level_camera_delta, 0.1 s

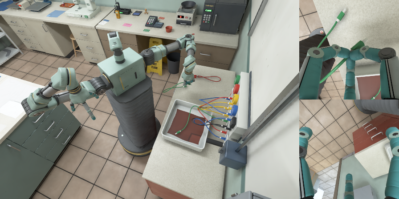R -397 691 494, 0 100 0, 100 0 8, 142, tips 0 -82 147, 71 41 147, -71 41 147. L 230 991 912, 3 99 15, 100 -2 -9, 2, tips 0 10 130, 9 -1 134, -8 -1 134. Base. Camera 1132, -6 79 61, 100 8 0

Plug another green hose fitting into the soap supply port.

R500500501500500500500 L525458467495506485498t500497498i485505489m515505489 B500500500
